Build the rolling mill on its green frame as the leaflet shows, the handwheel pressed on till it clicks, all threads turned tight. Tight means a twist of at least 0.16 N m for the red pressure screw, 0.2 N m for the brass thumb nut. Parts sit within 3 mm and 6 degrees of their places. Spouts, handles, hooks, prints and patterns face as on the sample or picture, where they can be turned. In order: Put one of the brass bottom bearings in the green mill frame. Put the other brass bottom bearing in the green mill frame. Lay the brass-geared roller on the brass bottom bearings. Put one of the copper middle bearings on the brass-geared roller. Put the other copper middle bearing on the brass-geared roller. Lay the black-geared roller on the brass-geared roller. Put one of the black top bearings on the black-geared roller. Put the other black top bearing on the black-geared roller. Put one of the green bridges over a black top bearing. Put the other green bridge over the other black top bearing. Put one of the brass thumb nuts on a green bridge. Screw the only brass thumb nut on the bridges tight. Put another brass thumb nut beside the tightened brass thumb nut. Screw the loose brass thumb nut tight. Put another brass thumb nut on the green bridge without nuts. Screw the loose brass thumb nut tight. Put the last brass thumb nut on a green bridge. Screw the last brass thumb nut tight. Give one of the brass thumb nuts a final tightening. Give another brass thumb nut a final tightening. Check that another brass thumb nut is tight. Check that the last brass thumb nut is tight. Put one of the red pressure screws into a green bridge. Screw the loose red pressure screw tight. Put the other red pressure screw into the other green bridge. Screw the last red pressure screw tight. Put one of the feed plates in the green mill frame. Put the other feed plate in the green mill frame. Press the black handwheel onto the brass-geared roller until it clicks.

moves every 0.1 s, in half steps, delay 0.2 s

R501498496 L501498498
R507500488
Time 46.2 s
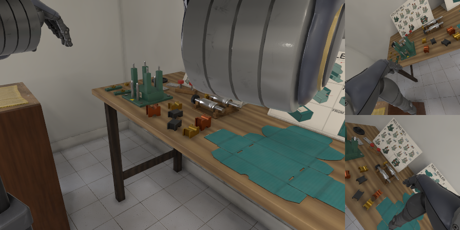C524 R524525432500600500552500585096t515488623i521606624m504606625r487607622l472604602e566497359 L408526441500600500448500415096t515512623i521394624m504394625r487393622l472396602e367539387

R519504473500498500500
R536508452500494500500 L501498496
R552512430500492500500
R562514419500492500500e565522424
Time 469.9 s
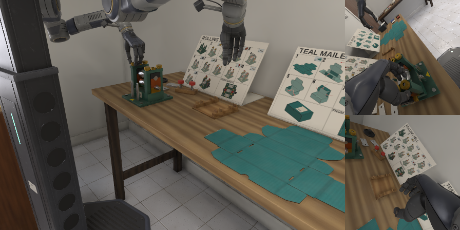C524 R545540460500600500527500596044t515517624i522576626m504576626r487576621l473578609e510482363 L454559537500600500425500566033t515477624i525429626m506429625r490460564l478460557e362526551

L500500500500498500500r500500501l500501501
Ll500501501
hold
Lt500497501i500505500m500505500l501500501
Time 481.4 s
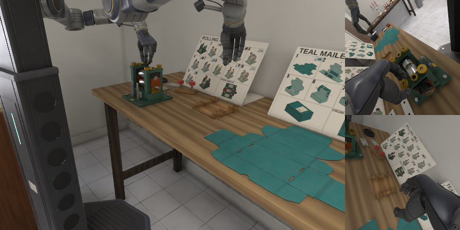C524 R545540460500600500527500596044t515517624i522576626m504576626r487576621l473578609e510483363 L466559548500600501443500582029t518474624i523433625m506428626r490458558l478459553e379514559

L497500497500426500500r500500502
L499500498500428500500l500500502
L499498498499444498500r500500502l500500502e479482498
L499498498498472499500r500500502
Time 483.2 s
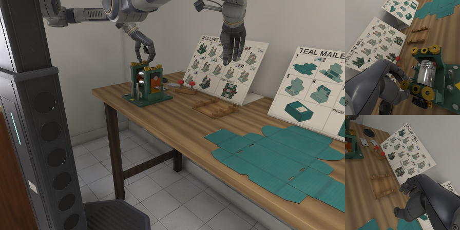C524 R545540460500600500527500596044t515517624i522576626m504576626r487576621l473578609e510482363 L466559547500600500401500514020t515474624i524439625m506439625r490460566l479461560e363510557

Lt503467487i497516494m499515492l501500497
Lt503470489m500515493r500500497
L498498501t502478493i498512496m500511496r500500497l501499498
L496498499500508500500l500500498
L492500500500522500500m499511495r499500497l500500498
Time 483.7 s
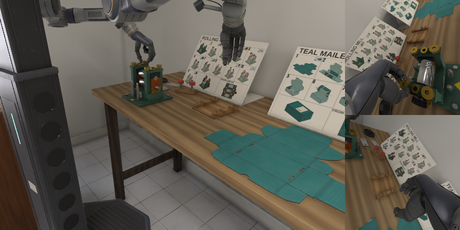C524 R545540460500600500527500596044t515517624i522576626m504576626r487576621l473578609e510482363 L466559547500600500401500514017t515471624i523439625m506439625r491460562l479461556e363510557

L490500501500534500500l500500498
L488500501501538502500t500475490i497516494m500514493r500499497l500499498
L487500500501538502500t499473489i497519493m500515493l500499498e516502504
L487500500500538500500t498471487i496521491m500517491r500499498l500499498e516502504
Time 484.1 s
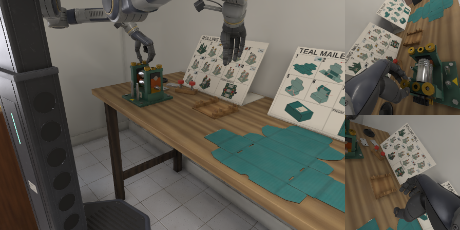C524 R545540460500600500527500596044t515517624i522576626m504576626r487576621l473578609e510482363 L466559548501600500405501532017t518470624i524437626m505439625r490460559l479460554e364513557

L490500501500538500500t497472488r499499498
L490500501501538502500l500499499
L490498503501538502500t495473488i498522491m502518491r500498499
L491498505501538502500
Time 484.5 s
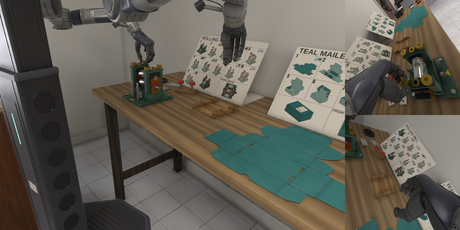C524 R545540460500600500527500596044t515517624i522576626m504576626r487576621l473578609e510482363 L465559547501600500417501556015t520468623i522437625m503438625r490458556l478459551e369513558

L491500505501538502500t493473489
L490500503501538502500i495520492m500517492e538490508
L490500503501540502500e538486508
L490500503501540502500t492473488m500516492
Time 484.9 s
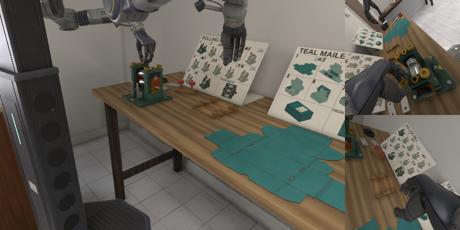C524 R545540460500600500527500596044t515517624i522576626m504576626r487576621l473578609e510482363 L466559548501600500436500576014t520468623i526438625m506438625r490457556l478458551e376513559

L491500505501538502500
L495500510500538500500m499521490
L497500509502530499500t491474489
L497500509502514499500
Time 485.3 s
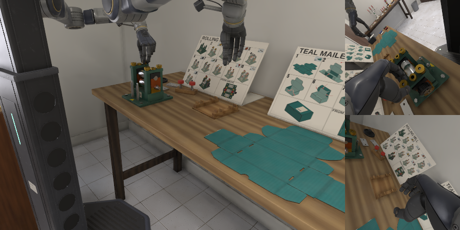C524 R545540460500600500527500596044t515517624i522576626m504576626r487576621l473578609e510482363 L465559547500600499459501591015t520467623i523438625m507436626r490457556l478458551e384512560

Lt492475489i498514495
hold
Li499511496m494522489
L507500510t496487496i499505498m496512496
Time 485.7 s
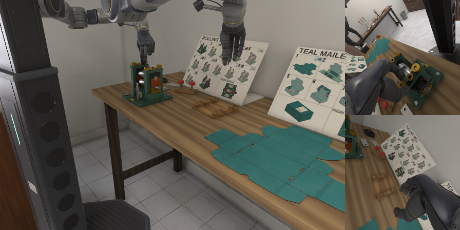C524 R545540460500600500527500596044t515517624i522576626m504576626r487576621l473578609e510482363 L464559547500600499469501595011t517466623i522444624m511436626r490457556l478458551e385512560

L509500508t499500500i499500500m500501500
L510500505t500501500i500498500m501499500
L511500503t499502499i500498499m501498499
L511492501502500499500t498503500i500498499m500498499
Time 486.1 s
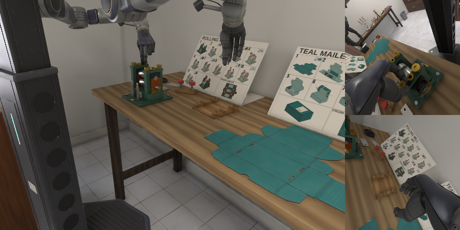C524 R545540460500600500527500596044t515517624i522576626m504576626r487576621l473578609e510482363 L464559547500600499469501595015t518467624i523441625m512434627r490457556l478458551e386512560

L506476500t497507500i499493500m499494499r500501502l500501501
L502464499t497509500i499492500m498496499r500504503l500500503e499476504
L499460498t498507501i500492501m496498500r500501505l500501504
L497470497t499503501i501496501m497501500r500501503l501503504
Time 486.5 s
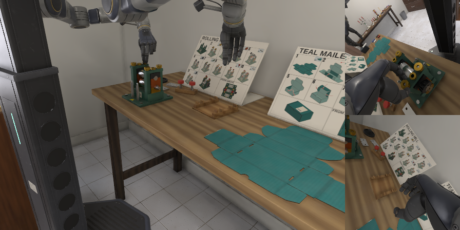C524 R545540460500600500527500596044t515517624i522576626m504576626r487576621l473578609e510482363 L466556548500600500469500595027t516473623i523435624m511428626r490458557l478459552e387509560

Lm497501500r500499505l501502505
Lt500499500
Lr500499503
Lr500500502l500500501
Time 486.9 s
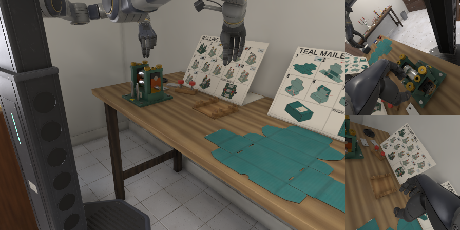C524 R545540460500600500527500596044t515517624i522576626m504576626r487576621l473578609e510482363 L466551547500600500469500595035t515478624i524429625m507428626r490459563l479461558e387507561

L504500501500492500500t500503500i500496500m500497499
L517504501500476500500
L532508501500458500500m500498500r500501501
L544512500502444499500e489504499
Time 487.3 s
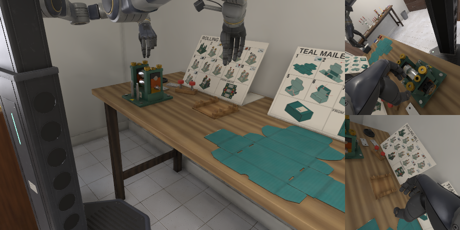C524 R545540460500600500527500596044t515517624i522576626m504576626r487576621l473578609e510482363 L467551548499600500465500594037t515479624i524427625m507427625r490459565l478461559e387508560

L551512502501436498500e492500500
L552512501499434498500e494500500
L552514501499432498500e498498501
L552514501502432499500e507488502
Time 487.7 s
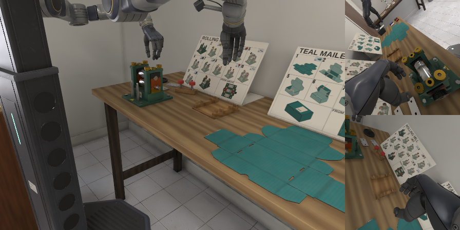C524 R545540460500600500527500596044t515517624i522576626m504576626r487576621l473578609e510482363 L477554548500600500429500570040t515481624i524425625m507425625r490460566l478461559e385509560

L554514501502434499500e518478503
L554512501501434498500
L554512501501432498500
L554514501501432498500
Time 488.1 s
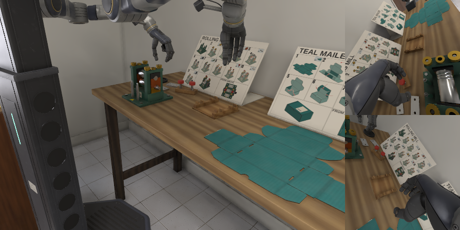C524 R545540460500600500527500596044t515517624i522576626m504576626r487576621l473578609e510482363 L489558548499600500404499527040t515481624i524425625m507425625r490460566l478461559e389504561

L554514501502432499500
L554514501500432500500e573480487
L555514502502432499500e584486479
L553518503502432499500e591496471
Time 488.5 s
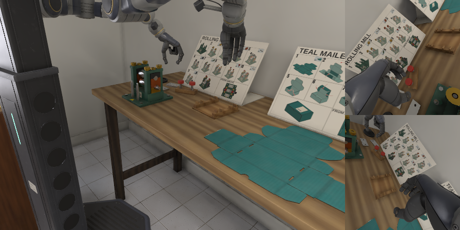C524 R545540460500600500527500596044t515517624i522576626m504576626r487576621l473578609e510482363 L502561548499600499403499476040t515481624i524425625m507425625r490460566l478461559e402499559

L553522503502432499500
L553524503502432499500
L552536501502434499500
L552550501502436499500e598532423
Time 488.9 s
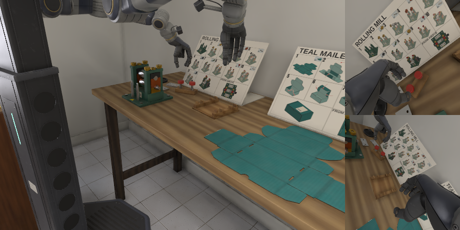C524 R545540460500600500527500596044t515517624i522576626m504576626r487576621l473578609e510482363 L514565549500600500427499432040t515481624i524425625m507425625r490460566l478461559e422501551

L537556499500448500500e580534426
L518550499502470499500e547530448
L504536501502488499500e521522473
Le507510489
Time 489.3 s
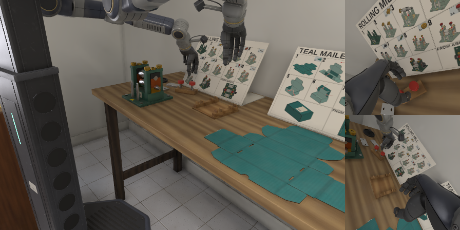C524 R545540460500600500527500596044t515517624i522576626m504576626r487576621l473578609e510482363 L525576549499600500461499408040t515481624i524425625m507425625r490460566l478461559e438507537

hold
hold
hold
L498514499
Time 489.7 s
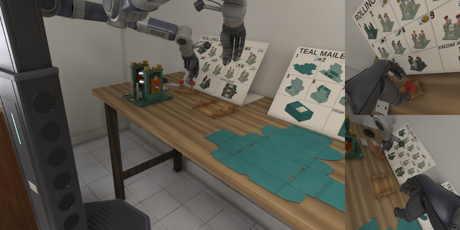C524 R545540460500600500527500596044t515517624i522576626m504576626r487576621l473578609e510482363 L525579549500600500464500407040t515481624i524425625m507425625r490460566l478461559e439509536

L496528499499498498500
L496532499
L496530499
L498518499
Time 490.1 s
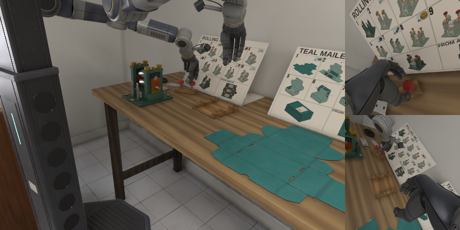C524 R545540460500600500527500596044t515517624i522576626m504576626r487576621l473578609e510482363 L525583549500600500465500406040t515481624i524425625m507425625r490460566l478461559e439511535

hold
hold
hold
Lt500494500i500505500m500505500
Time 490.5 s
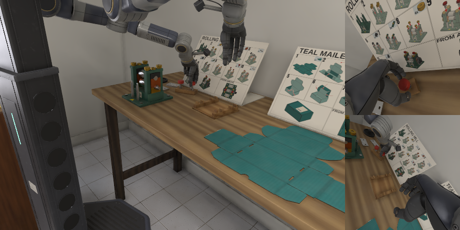C524 R545540460500600500527500596044t515517624i522576626m504576626r487576621l473578609e510482363 L525587549500600500465500406040t515481624i524425625m507425625r490460566l478461559e439513534

hold
Lt500495500i500505500m500505500
Lt500496500i500505500m500505500
Lt500496500i500505500m500505500
Lt500501500i500505500m500501500
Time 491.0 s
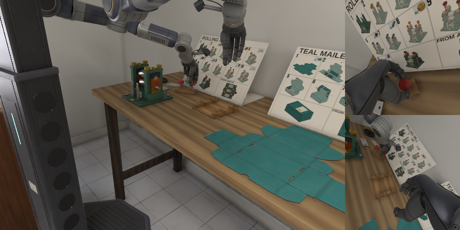C524 R545540460500600500527500596044t515517624i522576626m504576626r487576621l473578609e510482363 L525587549500600500465500406028t515475624i524431625m507431626r490460566l478461559e439513534

Li500506500
Lt500494499i500502500m500503499
Lt501486497i499503499m499506498r500500497l501500498
Lt501487497
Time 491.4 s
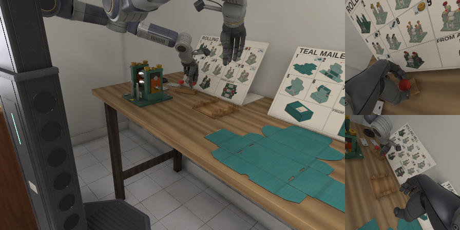C524 R545540460500600500527500596044t515517624i522576626m504576626r487576621l473578609e510482363 L525587549500600500465500406026t515476625i524436626m507433626r490460566l478461559e439513534

L496490499t501488497i499504498m500506498r500500497l501499497
L496472499t501488497i499506498m500507498r500500497
L493448498l500500498e496468516
L486426494500498500500t501487497m500508497r500500497l500500498e494458521
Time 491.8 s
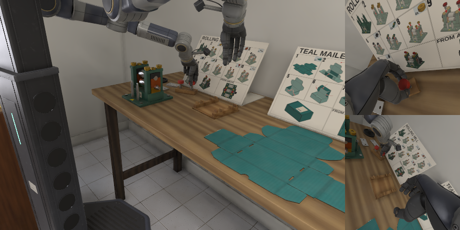C524 R545540460500600500527500596044t515517624i522576626m504576626r487576621l473578609e510482363 L525584549501600500465500406024t515473624i524435625m506433626r491460562l479460556e439512535

L472414483498494501500l500500498e487456525
L457414473498488501500t501485496i499507498r500500497l500499498e481456527
L444422465500484500500t501483496m500509497l500499498e480460525
L436430459500482500500t501483495i499508498r499499498l500499498e478462523
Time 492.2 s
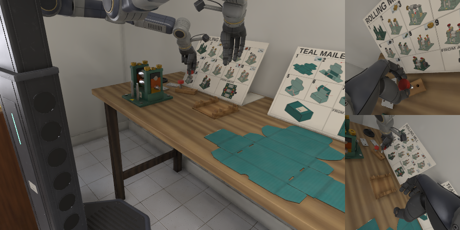C524 R545540460500600500527500596044t515517624i522576626m504576626r487576621l473578609e510482363 L519567546501600500469500405024t515473624i524435625m506433625r491460559l479460553e435502541

L431436456500482500500e479466521
Re503500503 L428438455501482502500l500499499e482468516
L426440455499480502500m499510496r500499499e484468511
L426442453499480502500e486468508
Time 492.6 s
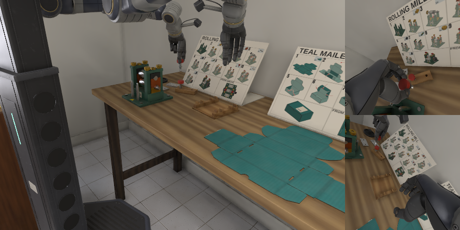C524 R545540460500600500527500596044t515517624i522576626m504576626r487576621l473578609e510482363 L505553537501600501482501402023t515473624i524435625m507433626r490459557l478459552e430494546

L427442451498480501500e487448504
L425446451498478501500r500498499e490424495
L426466453501478502500e491424490
L428498455501480502500e496442487
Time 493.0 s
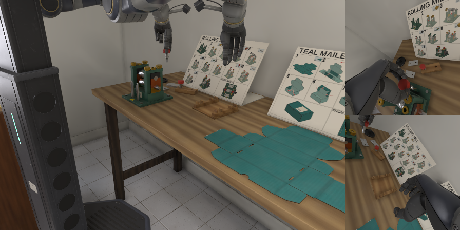C524 R545540460500600500527500596044t515517624i522576626m504576626r487576621l473578609e510482363 L489541527501600500498500400023t515473624i524435625m506433625r490458556l478458551e426482547

L444524465499486502500e501470489
L472536481e508492491
L492532494498498501500e508498493
hold
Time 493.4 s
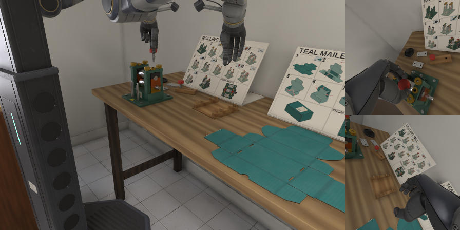C524 R545540460500600500527500596044t515517624i522576626m504576626r487576621l473578609e510482363 L478544520501600500508500400023t515473624i524435625m506433625r490457556l478458551e426474545

hold
L496498499
hold
L498500499
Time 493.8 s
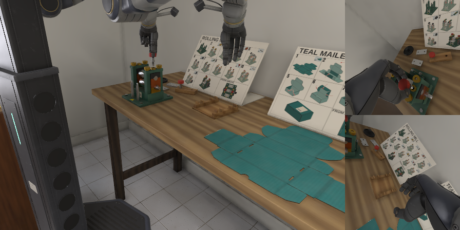C524 R545540460500600500527500596044t515517624i522576626m504576626r487576621l473578609e510482363 L478546520500600500508500400023t515473624i524435625m506433625r490457556l478458551e427474544

L499502496500498500500
L497506497
L498514499
L498514499
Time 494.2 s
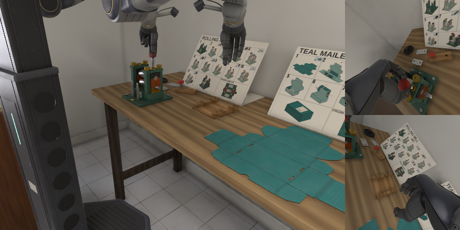C524 R545540460500600500527500596044t515517624i522576626m504576626r487576621l473578609e510482363 L478546519500600500509500400023t515473624i524435625m506433625r490457556l478458551e427475544

L498508499
hold
hold
hold
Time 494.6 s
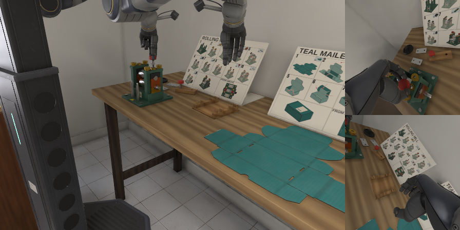C524 R545540460500600500527500596044t515517624i522576626m504576626r487576621l473578609e510482363 L478549519500600500509500400023t515473624i524435625m506433625r490457556l478458551e428476544

L496504499t500484496i499507498m500509497
L496508499
L498510501500504500500t500485496
L498508501500510500500
L496506499500522500500
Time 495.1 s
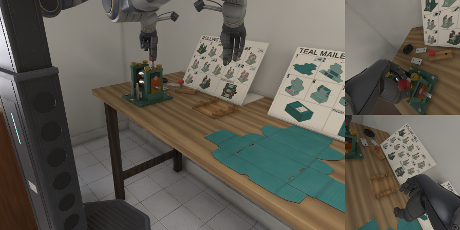C524 R545540460500600500527500596044t515517624i522576626m504576626r487576621l473578609e510482363 L478550519500600500508500400023t515473624i524435625m506433625r490457556l478458551e428477544

L495504497500536500500e480486510
L496504499500564500500t500486496i499506498m500508497
L496504499500590500500e432478533
L496504499500602500500
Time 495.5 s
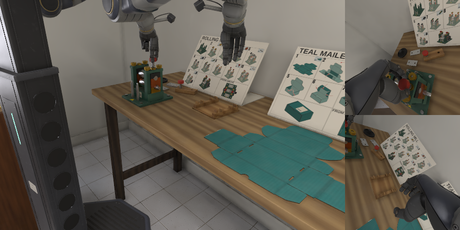C524 R545540460500600500527500596044t515517624i522576626m504576626r487576621l473578609e510482363 L478551519500600500478500402023t515473624i524435625m506433625r490457556l478458551e423475547

L496504499500604500500e399488538
L496502499500606500500e393490532
L496502499500604500500
L496504501500588500500e422494513
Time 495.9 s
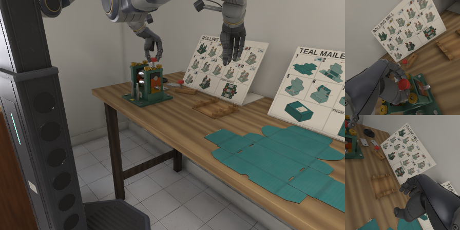C524 R545540460500600500527500596044t515517624i522576626m504576626r487576621l473578609e510482363 L478551519499600500416500445023t515473624i524436625m506434625r490457556l478458551e402471555

L496502501499570498500
L496502501499562498500e460508506
L498502501500560500500
L499502502500560500500
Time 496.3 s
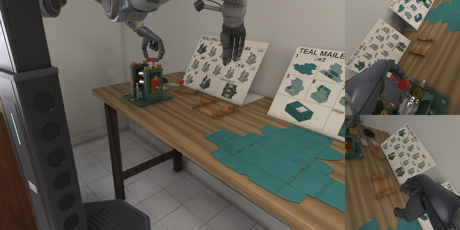C524 R545540460500600500527500596044t515517624i522576626m504576626r487576621l473578609e510482363 L478551519500600501400500500023t515473624i524436625m506434625r490457556l478458551e389470557

L499502502498558499500
L499502502498560499500
L501502502499568498500
L500502500500576500500
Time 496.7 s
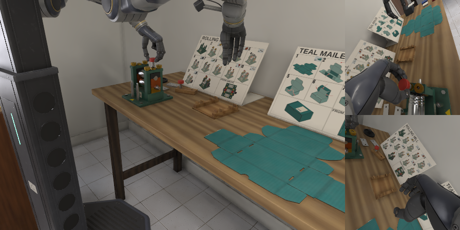C524 R545540460500600500527500596044t515517624i522576626m504576626r487576621l473578609e510482363 L478551519500600500409500542024t515473624i524436625m506434625r490457556l478458551e385482560

L500502500500586500500e545566503
L500502500500596500500
L500502500500602500500e584534488
L502502499498604501500e600518479
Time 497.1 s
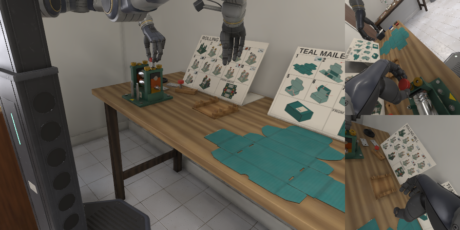C524 R545540460500600500527500596044t515517624i522576626m504576626r487576621l473578609e510482363 L478551519500600501452499588024t516473624i524435625m506434625r490457556l478458551e394497561

L502502499498606501500e606502471
L501502498500606500500
L501500498500598500500t497486497e590494459
Re502494499 L501500498500580500500
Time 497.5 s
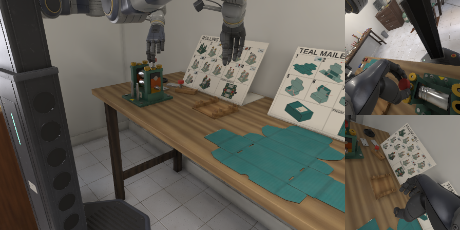C524 R545540460500600500527500596044t515517624i522576626m504576626r487576621l473578609e510483363 L478551520500600501528500596024t517473624i524435625m506434625r490457556l478458551e414499555

L501502496500556500500e550490473
L499500496500528500500
hold
hold
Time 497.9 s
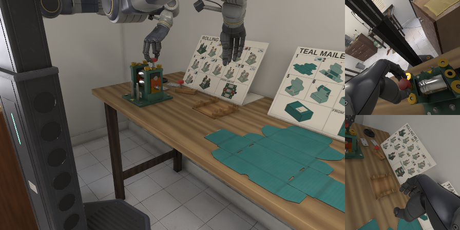C524 R545540460500600500527500596044t515517624i522576626m504576626r487576621l473578609e510483363 L478551520500600501565500576024t516473625i524435625m506434625r490457556l478458551e424497550

hold
Le501516498
Re505498503 Le504526499
Lt497486496m500506498e505526496
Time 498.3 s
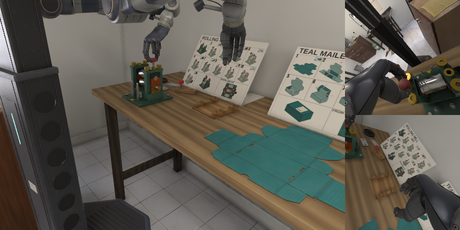C524 R545540460500600500527500596044t515517624i522576626m504576626r487576621l473578609e510482363 L478551520500600501566500575024t516473625i524435625m506434625r490457556l478458551e424498550

L501500496499498498500t498494498i499503499m500503499
L499500498498494499500t500501500i500499500m499500500
L499498498498484501500t500502500i500498500m500499500
L499498498500472500500t500503500i500497500m500497500
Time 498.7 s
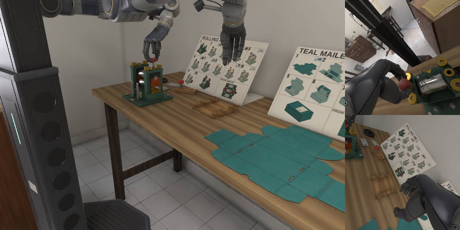C524 R545540460500600500527500596044t515517624i522576626m504576626r487576621l473578609e510483363 L478551520500600500564500577025t516474624i524434625m506433625r490457556l478458551e424501550

L498498499502448499500t500503500i500497500m500496500
L496498501500420500500t500504500i500495500m500495500r500502502l500501502
L494498502499402498500t499503500r500501504l501502503e412526534
L496498499499396498500r500503504l501502505e401518531
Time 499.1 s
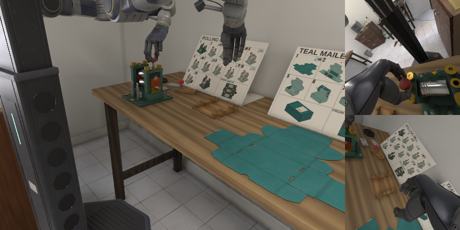C524 R545540460500600500527500596044t515517624i522576626m504576626r487576621l473578609e510482363 L478551519499600501530500596033t516478624i524430625m506429625r490457556l478458552e415505554

L496498499499396498500t499500500r500501506l500501504
L498500499500396500500i499500500r500500504e405502518
L498500499500400500500r500500504l500500502e420482513
L498498499499406498500
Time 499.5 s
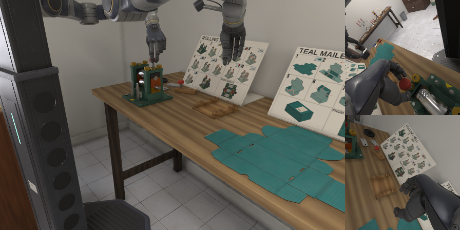C524 R545540460500600500527500596044t515517624i522576626m504576626r487576621l473578609e510482363 L478551520500600501453499588037t515479624i524427625m506427625r490459563l478460557e394507560

L498498499499412498500r500500502l500500502
L498498499499420498500r500500501e470454503
Re502498501 L498500499498424499500l501500501e488466501
L497500497498424501500e502506501
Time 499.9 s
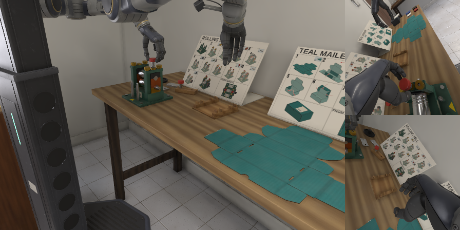C524 R545540460500600500527500596044t515517624i522576626m504576626r487576621l473578609e510482363 L478551520500600501409499541037t515479624i523427625m506427625r490459566l478460559e383499561

L498500499500422500500e523520499
L500496500502418499500
L500498500500412500500
L500500500500404500500
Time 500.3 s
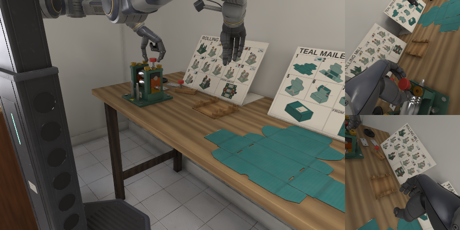C524 R545540460500600500527500596044t515517624i522576626m504576626r487576621l473578609e510483363 L478551519500600500401500483037t515479624i523427625m506427625r490460566l479460559e388500561

L500498500500400500500e608506478
L500498500500396500500e616504468
L498500499501396502500e615472460
Re501500502 L496502499501396502500e605434454
